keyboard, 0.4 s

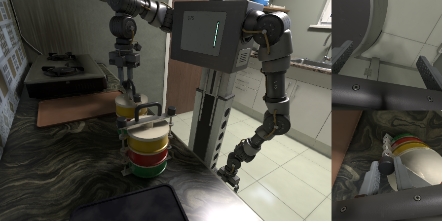R -151 243 689, 0 100 0, 96 0 -27, 25. L 397 864 693, -7 100 -6, 55 -2 -84, 110. Base. Camera 1287, 3 47 88, 100 -6 0

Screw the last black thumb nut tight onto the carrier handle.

R> s1 z10
